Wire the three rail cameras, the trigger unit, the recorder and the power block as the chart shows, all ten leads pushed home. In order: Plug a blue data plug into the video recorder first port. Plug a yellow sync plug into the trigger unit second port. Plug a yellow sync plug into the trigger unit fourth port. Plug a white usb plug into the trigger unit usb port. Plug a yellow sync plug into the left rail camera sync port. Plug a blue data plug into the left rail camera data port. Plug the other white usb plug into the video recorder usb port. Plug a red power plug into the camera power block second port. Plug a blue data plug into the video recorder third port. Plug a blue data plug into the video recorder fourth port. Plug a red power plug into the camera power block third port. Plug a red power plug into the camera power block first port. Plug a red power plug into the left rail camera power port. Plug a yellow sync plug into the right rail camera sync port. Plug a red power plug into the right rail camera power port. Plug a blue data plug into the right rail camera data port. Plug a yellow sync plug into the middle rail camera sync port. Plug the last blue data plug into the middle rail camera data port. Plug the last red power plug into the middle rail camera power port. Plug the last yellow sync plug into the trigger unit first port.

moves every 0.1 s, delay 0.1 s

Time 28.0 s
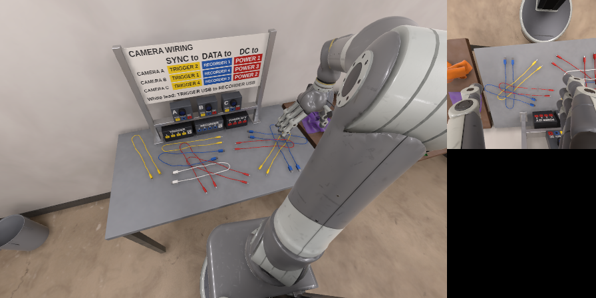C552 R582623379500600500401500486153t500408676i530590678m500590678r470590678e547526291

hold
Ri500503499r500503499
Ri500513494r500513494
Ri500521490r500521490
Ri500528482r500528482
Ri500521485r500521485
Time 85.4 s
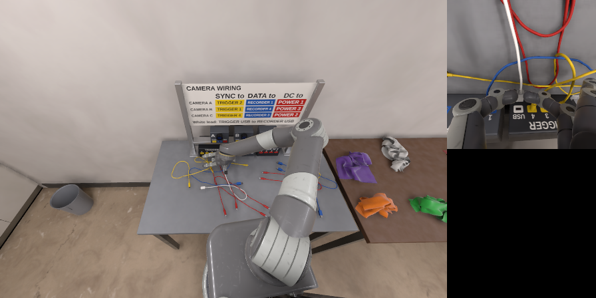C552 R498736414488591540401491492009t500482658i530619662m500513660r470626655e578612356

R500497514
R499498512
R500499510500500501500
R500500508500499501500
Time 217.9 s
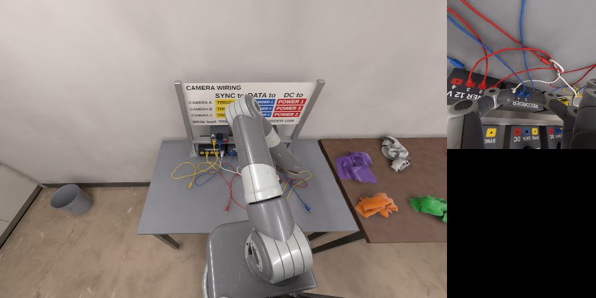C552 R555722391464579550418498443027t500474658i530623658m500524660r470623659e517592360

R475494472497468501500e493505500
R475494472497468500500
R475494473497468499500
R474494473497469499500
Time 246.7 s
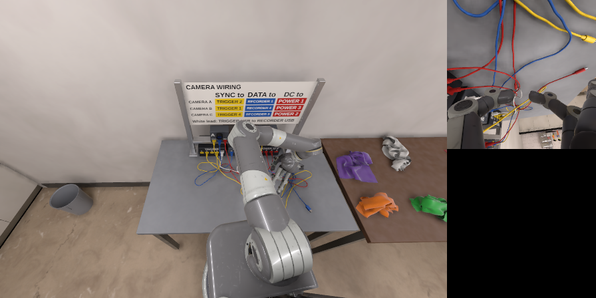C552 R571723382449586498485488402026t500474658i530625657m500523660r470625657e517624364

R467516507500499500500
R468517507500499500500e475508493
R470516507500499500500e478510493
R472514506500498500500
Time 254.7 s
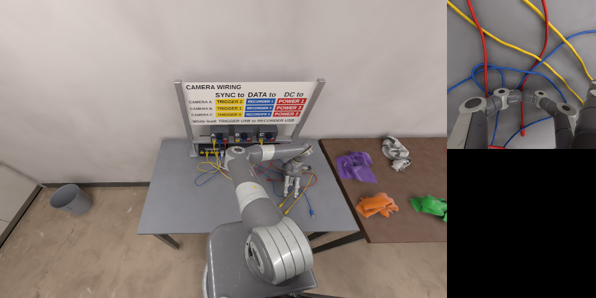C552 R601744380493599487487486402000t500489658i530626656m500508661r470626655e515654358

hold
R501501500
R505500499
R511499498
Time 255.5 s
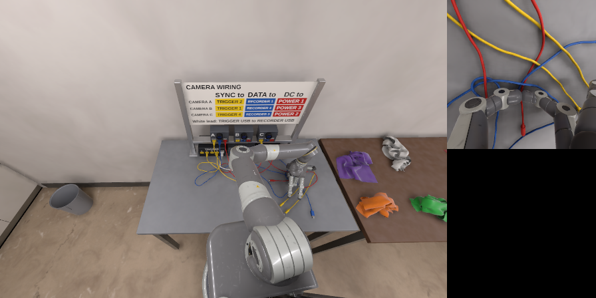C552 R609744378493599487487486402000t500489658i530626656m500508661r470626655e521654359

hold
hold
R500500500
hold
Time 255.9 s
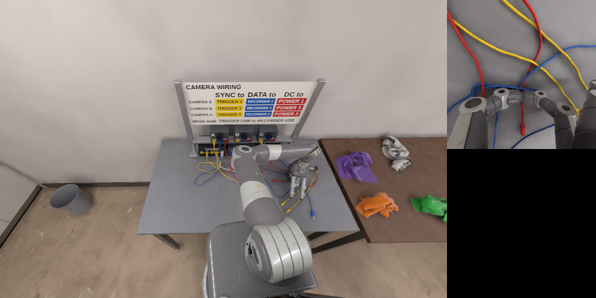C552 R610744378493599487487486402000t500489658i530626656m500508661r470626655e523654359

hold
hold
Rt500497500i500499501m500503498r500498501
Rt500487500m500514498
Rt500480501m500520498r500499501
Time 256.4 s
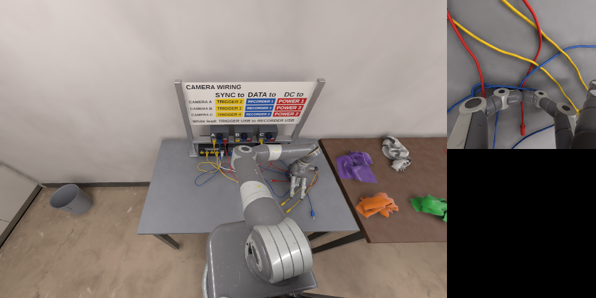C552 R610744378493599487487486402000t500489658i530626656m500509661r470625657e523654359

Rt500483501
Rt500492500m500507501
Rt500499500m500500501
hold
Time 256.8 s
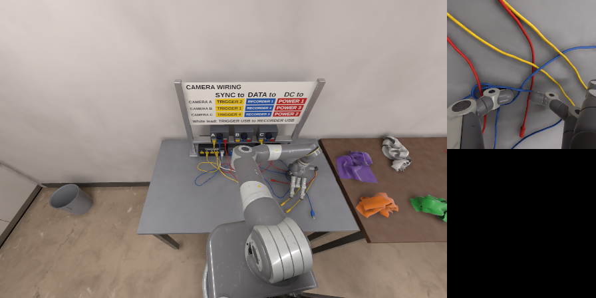C552 R610744378493599487487486402030t500472658i530625657m500526660r470625657e523654359

Rt500502500m500498500
R500498500t500501500
R497492501
R493485501500500501500
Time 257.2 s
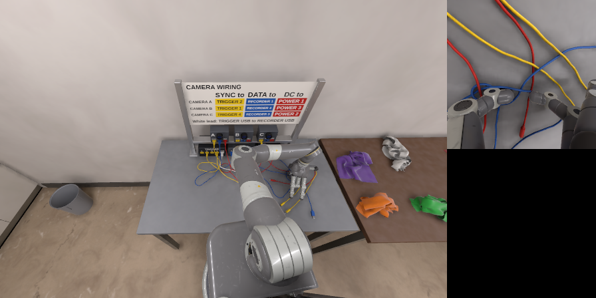C552 R610743378493599487487486402027t500474658i530625657m500524660r470625657e522653359

R485481501500501506500
R477481501501501511500e500477507
R472488500502500516500e509476508
R468496500503500520500e519475509
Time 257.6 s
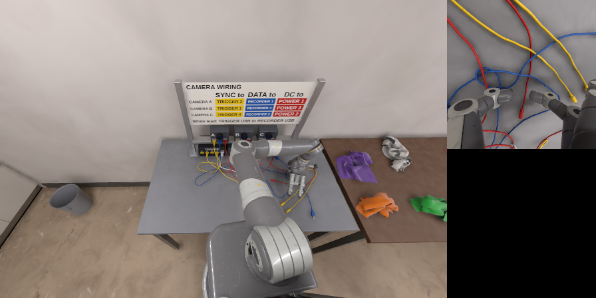C552 R601735379482598488488486402027t500474658i530625657m500524660r470625657e522644362

R469499501503500521500e524477508
R472499501502500519500e524482506
R478500500502500515500
R485500500501500511500
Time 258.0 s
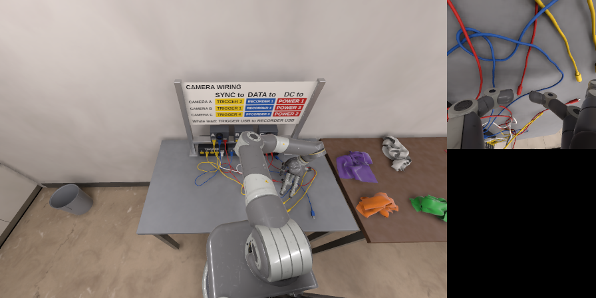C552 R588734379456589492492487401027t500474658i530625657m500524660r470625657e530636365

R493500500
R498500501500500502500
hold
hold
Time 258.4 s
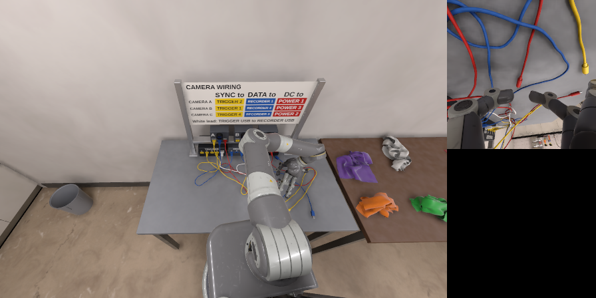C552 R585734379449586493492487401027t500474658i530625657m500524660r470625657e532634365

hold
R498505499500505500500t500505500m500495500
R495511498500509500500
R495513498501510500500m500495500
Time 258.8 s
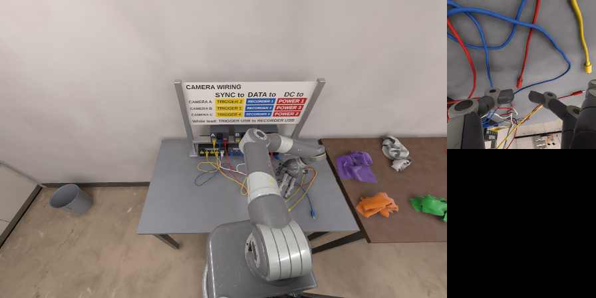C552 R584737379449586496486487402021t500477658i530625657m500521660r470625657e532635365

R496512499501509500500t500504500m500497500
R498511499500506500500t500501499i500499501m500496498r500499501
R499511500t500506496i500496503m500488494r500496503
R500510500t500501499i500499500m500496499r500499500
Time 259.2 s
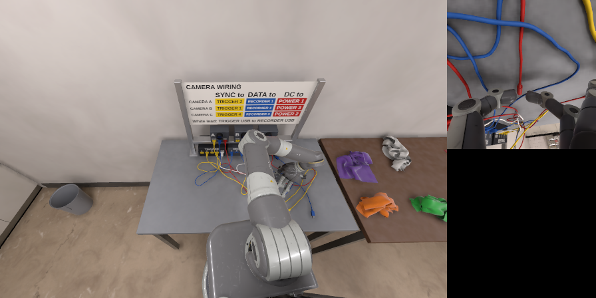C552 R583742379449586502477488404012t500480657i530624658m500515658r470624658e532637365

R500509500t500506497i500497502m500490496r500497502
R499506500t500499502i500503497m500506504r500503497
hold
Rt500498502m500508504
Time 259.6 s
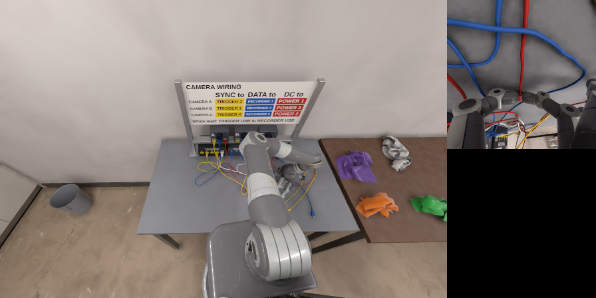C552 R583745379449586502477488403009t500482657i530623658m500514659r470623658e532638364

R500500500i500501499m500504501
hold
Rt500505501m500495500
hold
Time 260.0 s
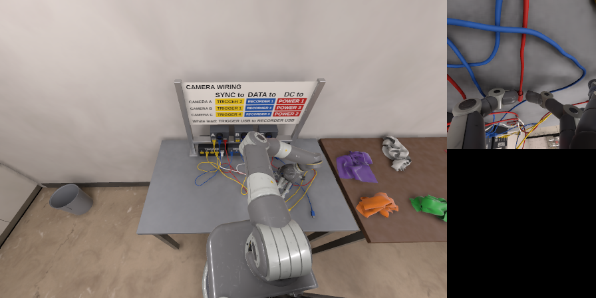C552 R583744379449586502477488403012t500482657i530624657m500517660r470624657e532638364

hold
Rt500504500m500495500
Rt500502498i500499501m500493496r500499501
Rt500509494i500497503m500482489r500497503
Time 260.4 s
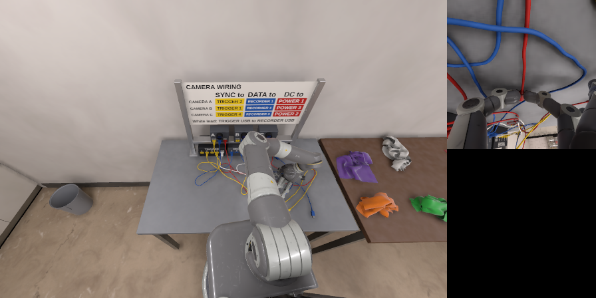C552 R583744379449586502477488403005t500486658i530624657m500513661r470624657e532638364

Rt500515489i500494505m500473481r500494505
Rt500517488i500492506m500472479r500492506
Rt500519487i500492506m500471479r500492506
Ri500492506m500470479r500492506
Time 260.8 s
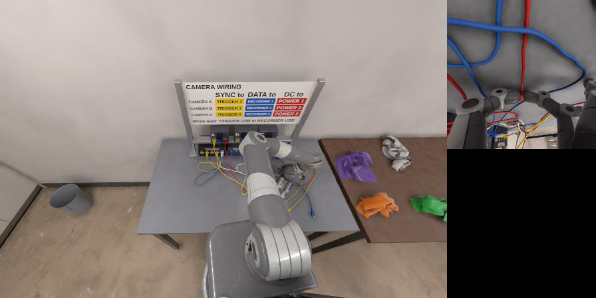C552 R583744379449586502477488403004t500486658i530617663m500513660r470617663e532638364

Ri500492505r500492505
Ri500492505r500492505
R500502500i500492505m500470478r500492505
Rt500520487i500492505r500493504
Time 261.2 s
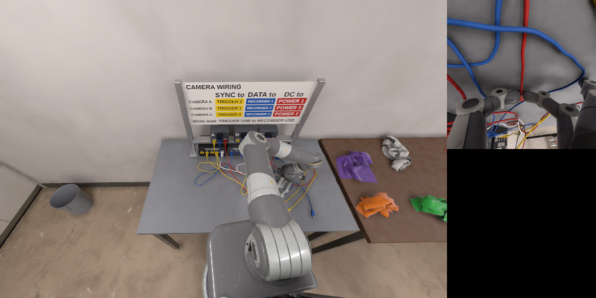C552 R583744379449586501477487404004t500486658i530613665m500513661r470608669e532638364

Rr500493504
Ri500492505r500493504
hold
Ri500508494m500469478r500508496
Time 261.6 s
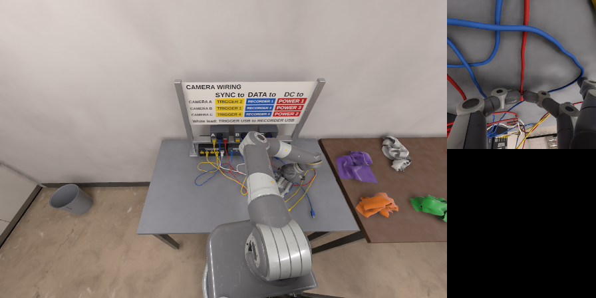C552 R583744379449586501477487404004t500486659i530612666m500513661r470600673e532638364

Ri500515488r500517489
Rr500517489
Ri500511491r500516489
Rr500510493
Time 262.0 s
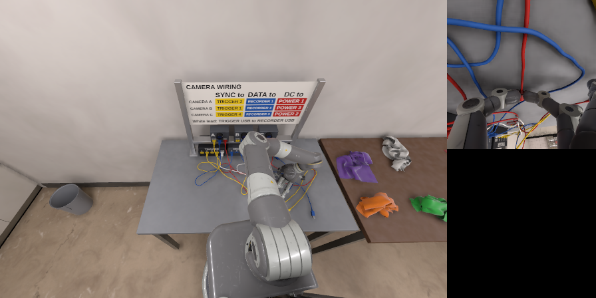C552 R583744379449586501477488403004t500486659i530626655m500513661r470618662e532638364

Ri500502499r500508493
Ri500499501r500504496
Rr500504496
hold
hold
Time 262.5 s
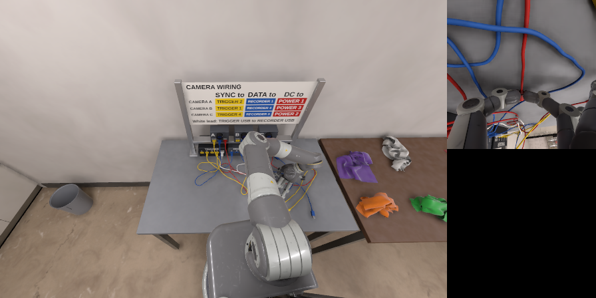C552 R583744379449586502477488403004t500486659i530626655m500513661r470623659e532638364

R499492500500502500500
R499480500500503500500e494487502
R500464500500505500500e491476503
R500451501499509500500e493463504
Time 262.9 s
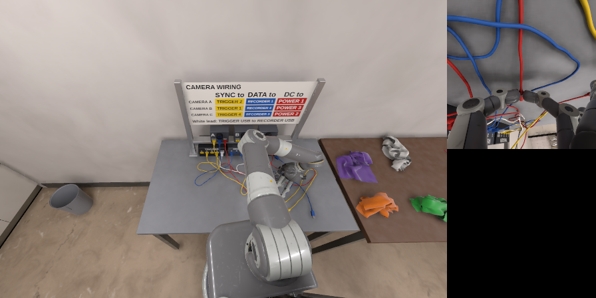C552 R583736379449586504472488405004t500486659i530626655m500512661r470623658e530632365

R500445505499515501500e493454503
R499445509498520501500e493451500
R498453513497525502500e493455498
R497464517497529502500
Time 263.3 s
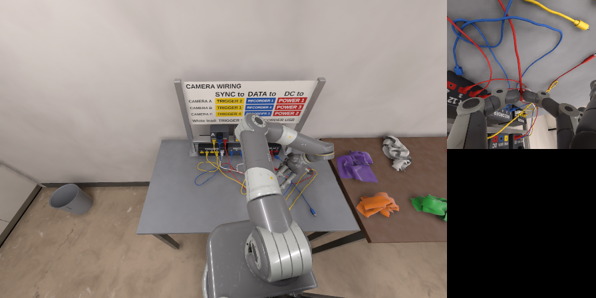C552 R582712383452586518444486418004t500486660i530626655m500512661r470623658e526611365

R498476519497531503500
R497484520497531503500
R497487520498531503500e484480494
R496488521498531503500e481483493
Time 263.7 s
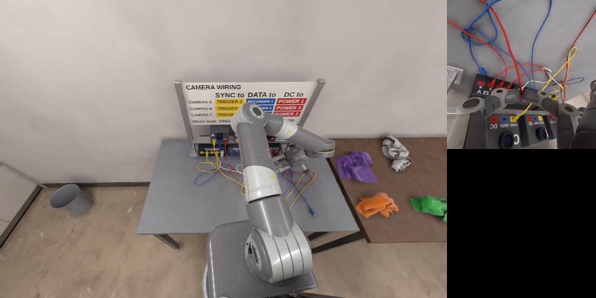C552 R581704392461585535413480455004t500485660i530626655m500512661r470624658e520600363

R496490523498530503500e478484492
R496494526499527503500e479489493
R496500530500520502500e482496495
R495506532500512501500e488504498
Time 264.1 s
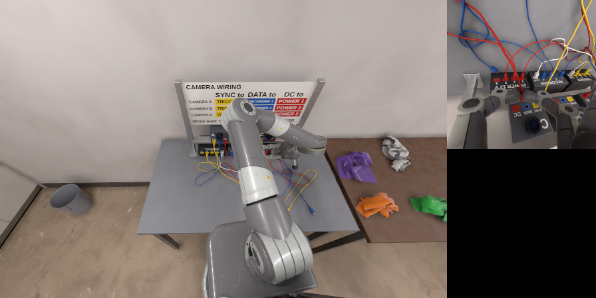C552 R580701404474585547404475493004t500485660i530627655m500512661r470624658e512595360

R496509526500506501500e494509501
R498507517e498508502
R499504508e500504501
R500501502501500499500e500501500
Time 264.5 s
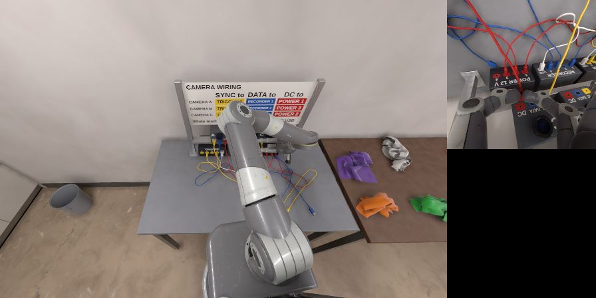C552 R579704412476585548404474498004t500485660i530626655m500512661r470624658e511598361

hold
hold
hold
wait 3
R500499506499501500500
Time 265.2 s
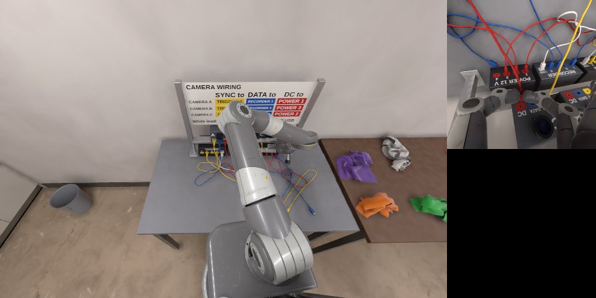C552 R579704413477584548403474498004t500485660i530626655m500512661r470624658e511598361

R499499512499502500500
R499499514499502500500
R500499513499502500500
R500499512
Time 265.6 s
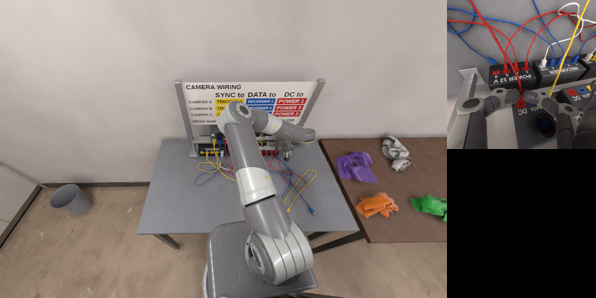C552 R579704417478585548403474501004t500485660i530626655m500512661r470624658e511598361

R500500509
R500500508500499500500
R500500506500498500500
R500499504500498500500
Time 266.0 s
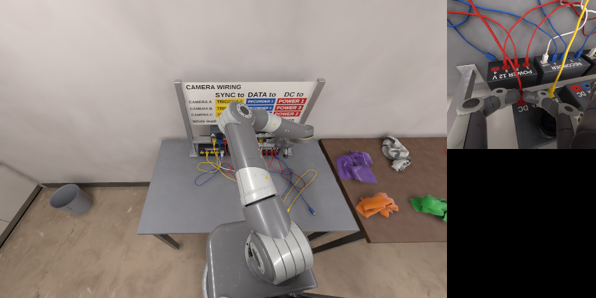C552 R579704421478585547403474501003t500485660i530626655m500512661r470624658e512599361

hold
hold
hold
hold
R499500505500499500500
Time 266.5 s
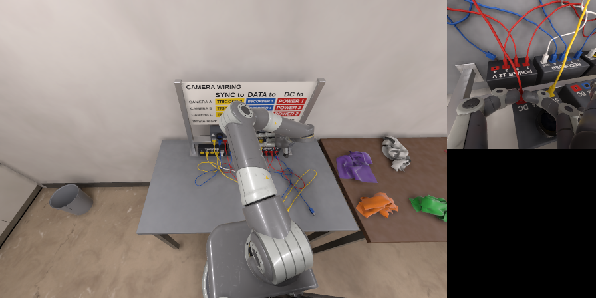C552 R579704422477585547403474500004t500485660i530626655m500512661r470624658e512599361

R499500508
R499500510501498500500
R499500511501498500500
hold
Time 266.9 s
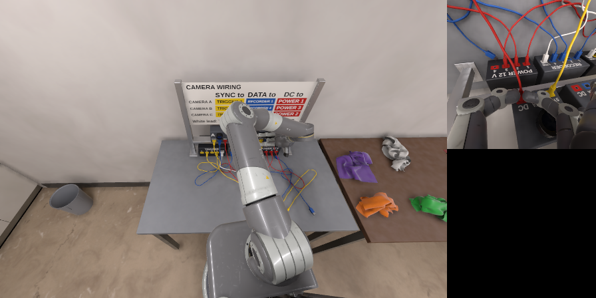C552 R579704424476585546403474498004t500485660i530626655m500512661r470624658e513599362

hold
hold
R499500503t500516490m500476484r500503497e497503500
R499500500t500506497m500491496r500501499
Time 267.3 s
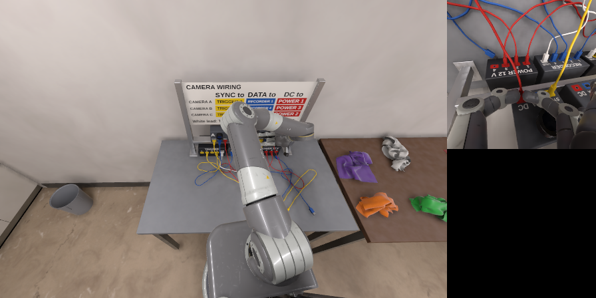C552 R579704424476585546403474497004t500485660i530626655m500512661r470624658e513600362

R499500500t500499500m500501500r500501500
R499499498t500498500m500502500
R500496491t500496500m500504500r500501499
R502492483t500495500m500505500r500500501
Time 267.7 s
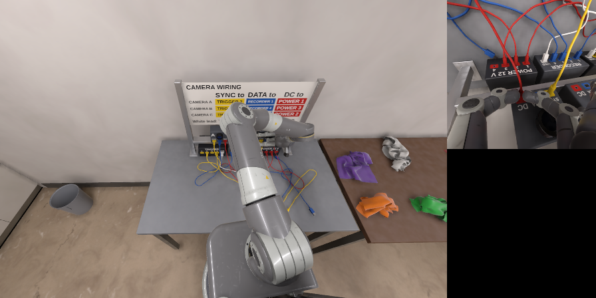C552 R579704422476585546403474497005t500484660i530626655m500513661r470623658e512599361

R506484473500499500500t500489499i500499501m500511499r500501499
R512480467499497500500t500490499m500511499e504485497
R523486468499493498500i500499502m500508499
R534496471499488497500t500496499r500503497
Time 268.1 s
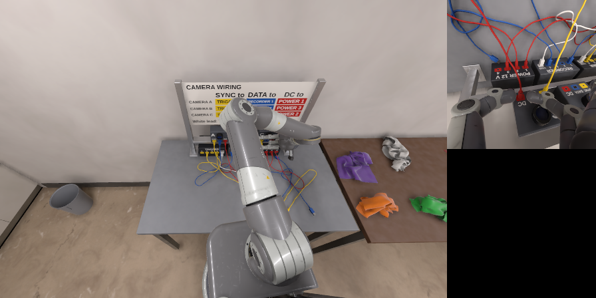C552 R583697410475586546403475494025t500475659i530626655m500523660r470622660e515594361

R540505476499483497500r500505496
R544510480499482496500i500499501
R543514484500482496500e544524508
R541517489500481496500r500501499
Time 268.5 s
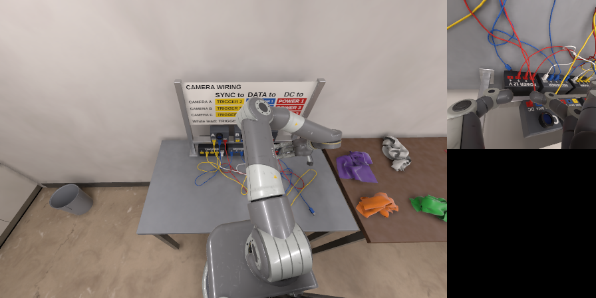C552 R600699400470587538407481470029t500472658i530625656m500525660r470625657e534600364

R539525496500482495500
R535531504501484496500
R527535513502486497500
R520537521502488497500
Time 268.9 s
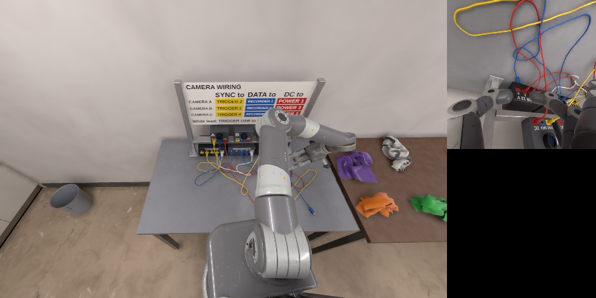C552 R617711399465589529418486445030t500472658i530625657m500525660r470625657e552614364

R513538525502490497500
R508538527502491497500e517536494
R495535527502493498500e507534496
R481531526502495499500
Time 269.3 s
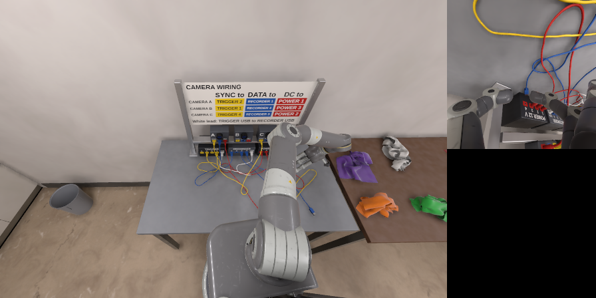C552 R622728410463590525428489432030t500472658i530625657m500525660r470625657e561630362

R467522521
R458511516501500499500
R460505513
R467502512
